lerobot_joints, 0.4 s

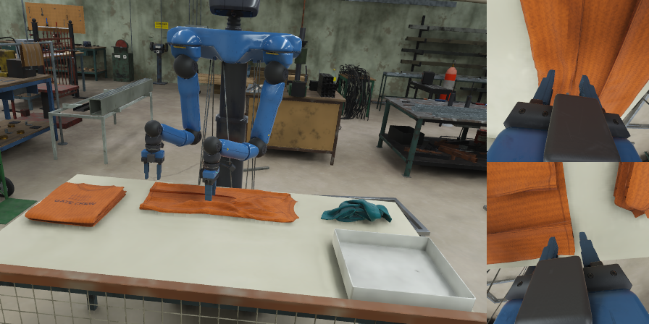R joints 23 -16 131 2 -110 -27, 323 -309 75, 10 0 -99, 8 -100 1, 44. L joints -35 11 99 -2 -108 -61, 428 -25 57, 4 0 -100, -99 11 -4, 50. Torso joints 690. Base. Camera 1822 178 736, -94 -5 -35, -7 100 6
{"right_j1.pos": 23.0, "right_j2.pos": -15.9, "right_j3.pos": 131.2, "right_j4.pos": 2.4, "right_j5.pos": -109.8, "right_j6.pos": -26.8, "right_grip.pos": 47, "left_j1.pos": -35.5, "left_j2.pos": 10.9, "left_j3.pos": 99.3, "left_j4.pos": -1.6, "left_j5.pos": -108.4, "left_j6.pos": -61.1, "left_grip.pos": 53, "t1.pos": 690.3, "forward.pos": 0.0, "left.pos": 0.0, "turn_left.pos": 0.0}

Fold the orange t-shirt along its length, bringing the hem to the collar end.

{"right_j1.pos": 23.1, "right_j2.pos": -16.8, "right_j3.pos": 131.8, "right_j4.pos": 2.4, "right_j5.pos": -109.5, "right_j6.pos": -26.4, "right_grip.pos": 47, "left_j1.pos": -38.1, "left_j2.pos": 15.3, "left_j3.pos": 94.5, "left_j4.pos": -2.3, "left_j5.pos": -107.7, "left_j6.pos": -69.9, "left_grip.pos": 50, "t1.pos": 690.4, "forward.pos": 0.0, "left.pos": 0.1, "turn_left.pos": 0.0}
